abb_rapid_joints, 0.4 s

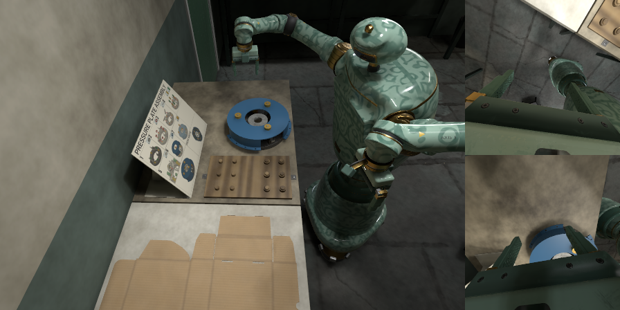R joints 119 64 -88 99 -129 133 86, 495 -365 174, 1 0 -100, -99 14 -1, 90. L joints 43 137 -14 134 164 -96 50, 284 378 221, 0 0 -100, 0 -100 0, 110. Torso joints 237. Base. Camera 661 785 925, -3 -66 -75, -99 14 -8
T_ROB_R: MoveAbsJ [119.1,63.5,-88.0,98.9,-128.7,132.7,86.1], vmax, fine, tool0;
T_ROB_R: g_MoveTo 89.6;
T_ROB_L: MoveAbsJ [43.3,136.5,-13.7,133.6,164.3,-96.1,49.9], vmax, fine, tool0;
T_ROB_L: g_MoveTo 110.0;
Set_torso [236.7];
Set_base [0.0,0.0,0.0];

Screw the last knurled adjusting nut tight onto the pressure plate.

T_ROB_R: MoveAbsJ [121.4,69.9,-90.5,99.2,-130.6,134.2,78.7], vmax, fine, tool0;
T_ROB_L: MoveAbsJ [43.2,136.5,-13.6,133.5,164.2,-96.1,50.0], vmax, fine, tool0;
